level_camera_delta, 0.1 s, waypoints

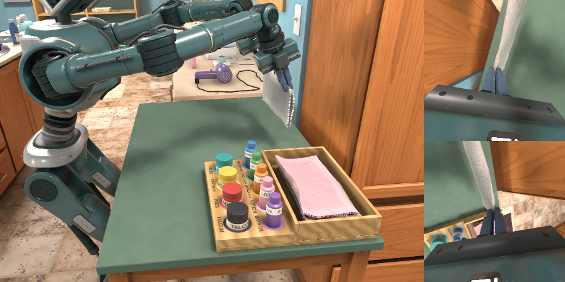R 208 302 937, 38 92 12, 91 -40 14, 5. L 175 302 1144, 41 91 -2, -90 40 -17, 5. Base. Camera 522, -1 45 89, 100 2 0

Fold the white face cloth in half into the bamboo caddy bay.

R511498493501500498501 L511499493500500499501 B500500500
